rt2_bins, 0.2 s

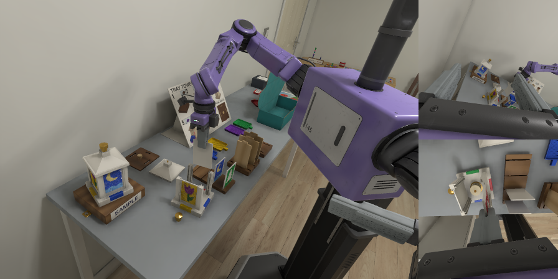R 431 -163 233, -6 5 -100, -58 -81 0, 3. L 424 391 477, 66 -74 -13, -66 -65 38, 94. Base. Camera 597 514 694, -22 -81 -53, -97 20 11

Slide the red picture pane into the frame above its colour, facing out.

0 129 127 125 128 128 128 255 128 128 128 128 128 128 0 128 128 128
